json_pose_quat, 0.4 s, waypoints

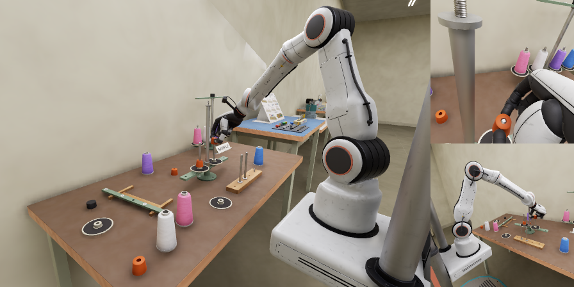R 685 -167 170, 21 36 -91, 87 -50 0, 13, tips 24 42 155, 25 88 157, 9 64 89, -15 61 79, -31 59 72. Base. Camera -11 640 458, 62 -73 -27, -76 -65 3
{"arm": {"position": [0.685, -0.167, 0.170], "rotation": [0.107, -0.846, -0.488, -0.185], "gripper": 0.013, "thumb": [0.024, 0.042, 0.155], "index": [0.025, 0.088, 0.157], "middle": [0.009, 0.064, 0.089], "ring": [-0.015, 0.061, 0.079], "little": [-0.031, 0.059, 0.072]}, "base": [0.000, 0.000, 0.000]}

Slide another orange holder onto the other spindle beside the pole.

{"arm": {"position": [0.685, -0.168, 0.102], "rotation": [0.106, -0.847, -0.487, -0.186], "gripper": 0.000, "thumb": [0.025, 0.051, 0.152], "index": [0.026, 0.079, 0.153], "ring": [-0.015, 0.062, 0.079]}}
